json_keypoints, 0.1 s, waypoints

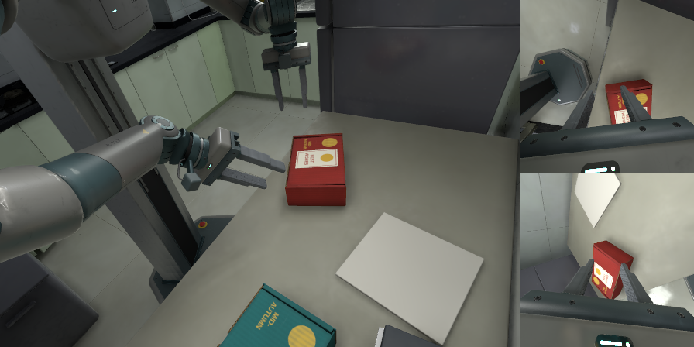R 419 -223 157, 69 30 -66, -70 5 -71, 60. L 466 90 160, 3 -7 -100, 100 -7 3, 60. Base. Camera 524 -706 585, -19 74 -65, 98 10 -18
{"right": {"points": [336.4, -258.9, 236.3, 446.9, -225.1, 184.9, 390.8, -221.2, 128.5]}, "left": {"points": [462.3, 98.4, 280.0, 505.5, 87.3, 161.6, 425.7, 92.6, 159.0]}, "base": [0.0, 0.0, 0.000]}

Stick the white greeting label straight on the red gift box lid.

{"done": true}
